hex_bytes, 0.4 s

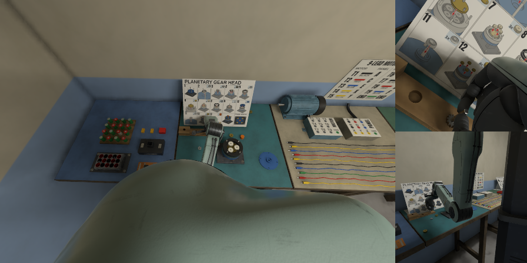R 64 801 482, 1 100 4, 3 -4 100, 0, tips 23 44 128, 26 65 130, 8 52 84, -13 49 74. Base. Camera 1712, 0 86 51, 100 0 0

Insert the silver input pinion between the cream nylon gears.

72D751596800800800FFF8008008008008008008008017C780080F7CA800800800
